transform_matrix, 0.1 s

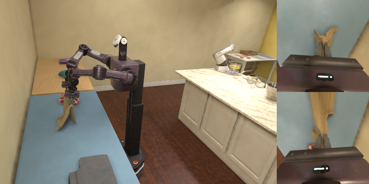R 528 -149 1023, 16 0 -99, 99 -2 16, 8. L 529 48 1021, 16 0 -99, 99 -1 16, 8. Base. Camera 722 1547 1846, -44 -79 -42, -89 45 8
right matrix: 0.018 0.987 0.159 0.528 1.000 -0.018 -0.003 -0.149 0.000 0.159 -0.987 1.023; gripper: 0.008
left matrix: 0.005 0.987 0.158 0.529 1.000 -0.005 0.001 0.048 0.002 0.158 -0.987 1.021; gripper: 0.008
base: 0.000 0.000 0.000

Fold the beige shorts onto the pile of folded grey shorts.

right matrix: 0.018 0.982 0.188 0.533 1.000 -0.017 -0.007 -0.149 -0.003 0.189 -0.982 1.054; gripper: 0.004
left matrix: 0.005 0.981 0.193 0.533 1.000 -0.006 0.004 0.048 0.006 0.193 -0.981 1.053; gripper: 0.006
